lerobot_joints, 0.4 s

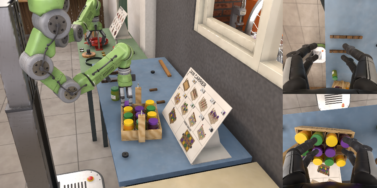R joints -23 -30 54 91 115 153 53, 366 -74 144, 0 0 -100, 7 100 0, 65, tips 19 -41 146, 18 41 147, -18 41 147, -18 -41 147. L joints 60 -12 81 46 115 154 -125, 295 568 239, 0 0 -100, 100 0 0, 66, tips 19 41 147, 18 -41 146, -18 -41 146, -18 41 147. Torso joints 799. Base. Camera 157 -1266 841, 21 85 -48, 97 -24 -1
{"right_j1.pos": -23.4, "right_j2.pos": -29.8, "right_j3.pos": 53.7, "right_j4.pos": 91.0, "right_j5.pos": 115.5, "right_j6.pos": 152.8, "right_j7.pos": 53.0, "right_grip.pos": 52, "right_thumb_x.pos": 18.8, "right_thumb_y.pos": -40.6, "right_thumb_z.pos": 146.5, "right_index_x.pos": 18.4, "right_index_y.pos": 40.9, "right_index_z.pos": 146.9, "right_middle_x.pos": -18.4, "right_middle_y.pos": 40.9, "right_middle_z.pos": 146.7, "right_ring_x.pos": -18.4, "right_ring_y.pos": -41.1, "right_ring_z.pos": 146.8, "left_j1.pos": 59.9, "left_j2.pos": -11.8, "left_j3.pos": 80.8, "left_j4.pos": 46.3, "left_j5.pos": 114.7, "left_j6.pos": 154.0, "left_j7.pos": -125.4, "left_grip.pos": 52, "left_thumb_x.pos": 18.7, "left_thumb_y.pos": 40.9, "left_thumb_z.pos": 146.9, "left_index_x.pos": 18.4, "left_index_y.pos": -41.1, "left_index_z.pos": 146.0, "left_middle_x.pos": -18.4, "left_middle_y.pos": -40.8, "left_middle_z.pos": 146.1, "left_ring_x.pos": -18.4, "left_ring_y.pos": 41.3, "left_ring_z.pos": 146.9, "t1.pos": 798.9, "forward.pos": 0.0, "left.pos": 0.0, "turn_left.pos": 0.0}

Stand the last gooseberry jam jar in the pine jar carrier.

{"right_j1.pos": -39.0, "right_j2.pos": -19.6, "right_j3.pos": 52.7, "right_j4.pos": 80.3, "right_j5.pos": 118.6, "right_j6.pos": 149.5, "right_j7.pos": 57.5, "right_grip.pos": 52, "right_thumb_x.pos": 18.8, "right_thumb_y.pos": -40.7, "right_thumb_z.pos": 146.5, "right_index_x.pos": 18.4, "right_index_y.pos": 41.7, "right_index_z.pos": 146.9, "right_middle_x.pos": -18.4, "right_middle_y.pos": 41.3, "right_middle_z.pos": 146.7, "right_ring_x.pos": -18.4, "right_ring_y.pos": -41.6, "right_ring_z.pos": 146.8, "left_j1.pos": 59.9, "left_j2.pos": -11.8, "left_j3.pos": 80.5, "left_j4.pos": 46.4, "left_j5.pos": 114.9, "left_j6.pos": 153.9, "left_j7.pos": -125.3, "left_grip.pos": 53, "left_thumb_x.pos": 18.8, "left_thumb_y.pos": 40.8, "left_thumb_z.pos": 146.5, "left_index_x.pos": 18.4, "left_index_y.pos": -41.9, "left_index_z.pos": 146.0, "left_middle_x.pos": -18.4, "left_middle_y.pos": -41.4, "left_middle_z.pos": 146.1, "left_ring_x.pos": -18.4, "left_ring_y.pos": 41.2, "left_ring_z.pos": 147.0, "t1.pos": 799.9, "forward.pos": 0.0, "left.pos": 0.0, "turn_left.pos": 0.0}
